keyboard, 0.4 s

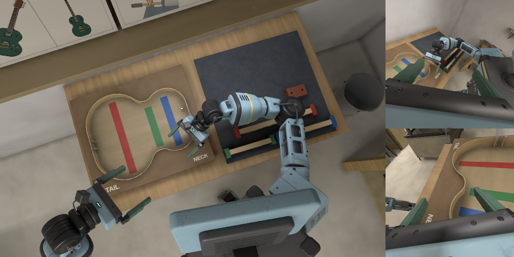R -51 1142 126, -60 59 -54, -68 0 74, 106. L -165 794 -26, 73 42 54, 66 -23 -71, 110. Base. Camera 1271, 0 99 17, 100 0 0

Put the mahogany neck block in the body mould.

R> d67 r1 w32 e16
